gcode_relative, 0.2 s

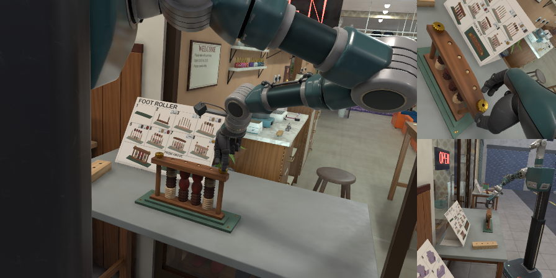R 384 -281 188, -3 -1 -100, 99 11 -3, 42, tips 15 18 124, 24 75 126, 7 76 125, -10 40 66, -21 39 60. Base. Camera -457 -191 504, 96 -5 -28, -3 -100 9

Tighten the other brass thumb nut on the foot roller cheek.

G91 G1 X0.0 Y-0.6 Z0.1 A-0.1 B-0.1 C11.8 S42.3
